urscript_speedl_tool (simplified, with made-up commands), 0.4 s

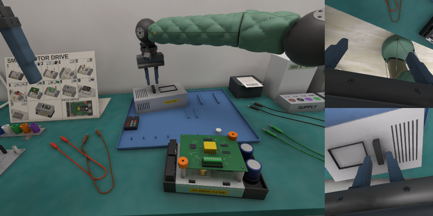R -65 278 678, 0 100 0, -98 0 -21, 27. L -256 68 215, 0 100 0, 99 0 16, 110. Camera 1251, -4 53 85, 100 7 0

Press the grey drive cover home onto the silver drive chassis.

right: speedl(in_tool([-0.002, -0.002, 0.071, 0.00, 0.00, 0.00]), a=5)
right: rq_move(192)
left: speedl(in_tool([0.001, 0.001, 0.000, 0.00, 0.00, 0.00]), a=5)
left: rq_move(0)
